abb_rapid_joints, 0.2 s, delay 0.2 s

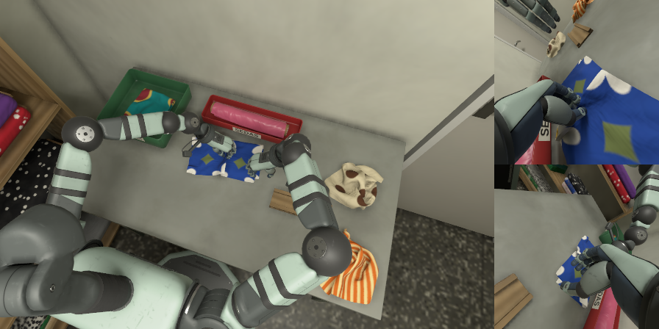R joints 136 36 43 92 39 -57 -119, 479 -182 114, 0 -8 -100, -17 98 -8, 33, tips 12 16 104, 18 62 105, 3 63 105, -11 63 102. L joints 115 12 45 80 8 -29 -78, 547 -25 13, 1 -4 -100, -17 98 -4, 0, tips 14 -35 103, 18 -47 105, 3 -49 104, -11 -45 102. Torso joints 592. Base. Camera 141 -262 957, 39 15 -91, 34 -94 -1
T_ROB_R: MoveAbsJ [135.6,36.4,42.5,91.7,38.6,-57.2,-119.2], vmax, fine, tool0;
T_ROB_R: g_MoveTo 33.3;
T_ROB_R: Set_thumb [12.0,16.3,104.1];
T_ROB_R: Set_index [17.7,62.0,105.0];
T_ROB_R: Set_middle [3.1,62.5,105.4];
T_ROB_R: Set_ring [-10.5,62.7,102.4];
T_ROB_L: MoveAbsJ [114.7,12.0,45.0,80.4,8.5,-29.5,-78.3], vmax, fine, tool0;
T_ROB_L: g_MoveTo 0.3;
T_ROB_L: Set_thumb [13.6,-35.2,102.5];
T_ROB_L: Set_index [17.8,-47.5,104.8];
T_ROB_L: Set_middle [3.0,-48.6,104.4];
T_ROB_L: Set_ring [-10.6,-44.9,102.2];
Set_torso [591.8];
Set_base [0.0,0.0,0.0];

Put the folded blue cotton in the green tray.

T_ROB_R: MoveAbsJ [135.7,36.4,42.6,91.8,38.6,-57.1,-119.2], vmax, fine, tool0;
T_ROB_R: g_MoveTo 33.4;
T_ROB_R: Set_thumb [12.3,16.7,104.1];
T_ROB_R: Set_index [17.6,61.2,104.9];
T_ROB_R: Set_middle [3.2,62.0,105.3];
T_ROB_R: Set_ring [-10.5,62.4,102.4];
T_ROB_L: MoveAbsJ [118.1,12.5,45.6,81.4,9.3,-31.4,-76.7], vmax, fine, tool0;
T_ROB_L: g_MoveTo 0.0;
T_ROB_L: Set_thumb [14.5,-45.4,98.3];
T_ROB_L: Set_index [17.1,-38.7,101.9];
T_ROB_L: Set_middle [3.2,-44.2,102.7];
T_ROB_L: Set_ring [-10.6,-43.5,102.3];
